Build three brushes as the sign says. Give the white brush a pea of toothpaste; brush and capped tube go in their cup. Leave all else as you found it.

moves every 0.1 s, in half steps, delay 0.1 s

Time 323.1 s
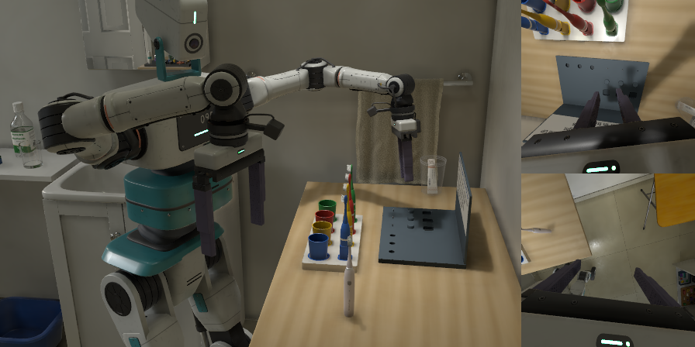C520 R481619495500600500441500419128e410571512 L600663672509599488496512599040e538597729

L556500608512444492500
L555500606511444491500
L556500605511444488500
L558500606509444486500
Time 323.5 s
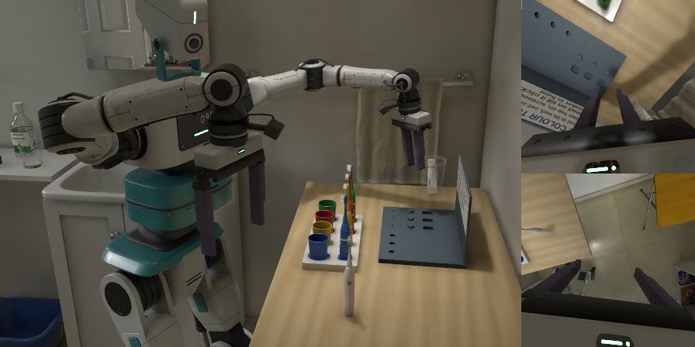C520 R481619495500600500441500419128e410571512 L612663696516599502454506589040e536598731

L558498606507444483500e500494497
L556498608507444481500
L555496603507446481500
L546500587504456483500
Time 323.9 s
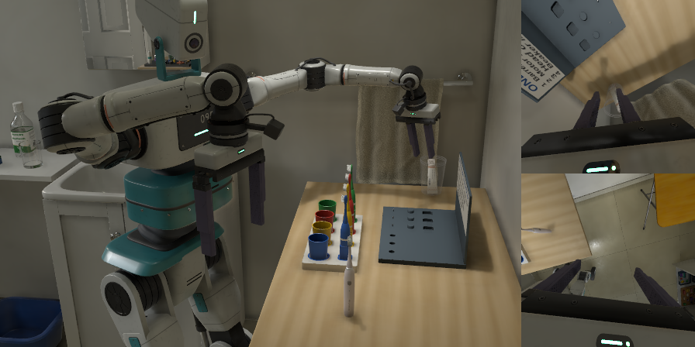C520 R481619495500600500441500419128e410570512 L625663720524596516422509562040e536597731

L538500565503466485500
L524498543504478489500
L514498522502488493500
L508500509
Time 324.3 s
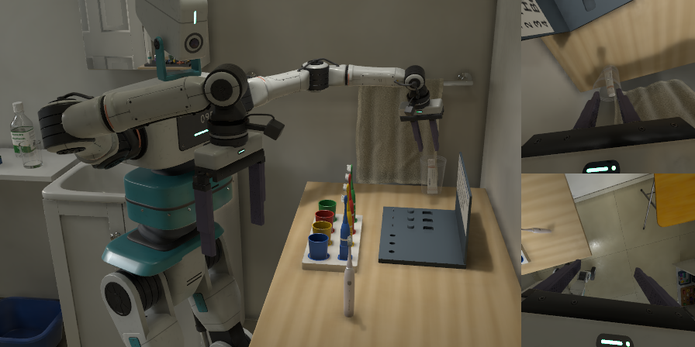C520 R481619495500600500441500419128e410571512 L631663733528593524411516542040e538598729

hold
L500500500500500500500
L500500500
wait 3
L501512507496494498494
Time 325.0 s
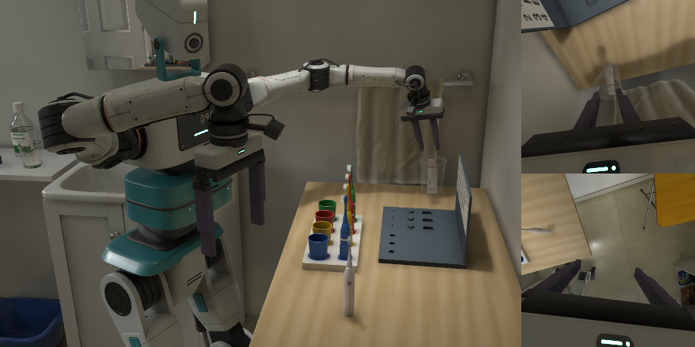C520 R481619495500600500441500419128e410571512 L632663734528593524410517541040e538598728

L503526516489490496488
L506538519488488495500
L507544518489488496500
L510544515
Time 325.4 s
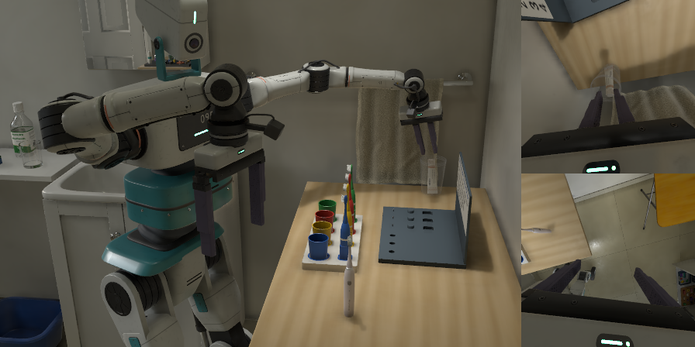C520 R481619495500600500441500419128e410570512 L633668737529593520408521534028e538599729

L514542509
L512546508
L512536508
L505518503
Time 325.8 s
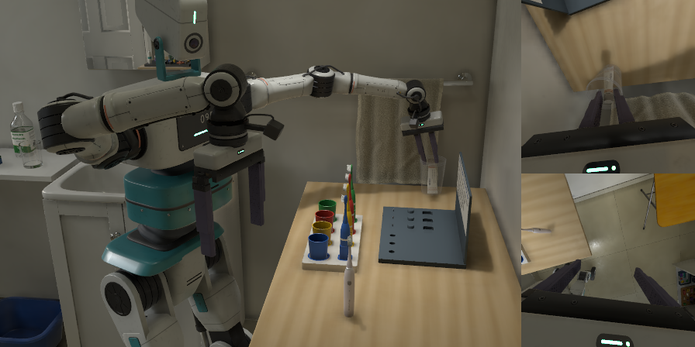C520 R481619495500600500441500419128e410571512 L635677739529594519408522531028e541602724

hold
L500500500
L501500502500500500484
hold
